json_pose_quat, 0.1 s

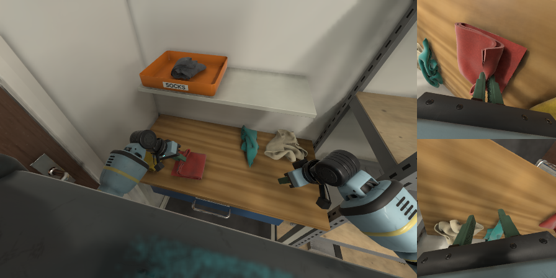R 457 -179 902, 33 22 -92, -57 82 -1, 48. L 482 248 836, 32 -49 -81, -5 85 -53, 6. Base. Head 15 47. Camera 85 21 1443, 66 18 -73, 26 -97 0
{"right": {"position": [0.457, -0.179, 0.902], "rotation": [0.196, -0.295, 0.933, 0.057], "gripper": 0.048}, "left": {"position": [0.482, 0.248, 0.836], "rotation": [0.147, -0.070, 0.950, -0.268], "gripper": 0.006}, "base": [0.000, 0.000, 0.000], "head": [0.261, 0.822]}

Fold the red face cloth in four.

{"left": {"position": [0.482, 0.249, 0.836], "rotation": [0.146, -0.070, 0.950, -0.266]}}
